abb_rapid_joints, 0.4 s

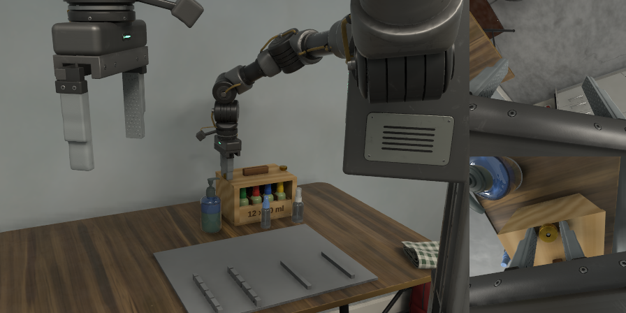R joints 77 54 -114 54 -56 13 -120, 508 -602 902, 0 0 -100, 59 -81 0, 35. L joints -7 136 11 125 -61 37 142, 368 445 1301, 0 0 -100, 0 100 0, 110. Torso joints 889. Base. Camera 124 914 1441, 22 -93 -29, -97 -23 0
T_ROB_R: MoveAbsJ [76.7,53.6,-114.2,54.2,-56.3,12.9,-120.1], vmax, fine, tool0;
T_ROB_R: g_MoveTo 34.7;
T_ROB_L: MoveAbsJ [-6.9,136.0,10.9,124.5,-60.5,36.5,142.0], vmax, fine, tool0;
T_ROB_L: g_MoveTo 110.0;
Set_torso [888.5];
Set_base [0.0,0.0,0.0];

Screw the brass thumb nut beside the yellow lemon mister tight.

T_ROB_R: MoveAbsJ [81.9,52.3,-127.2,57.0,-49.4,17.7,-163.4], vmax, fine, tool0;
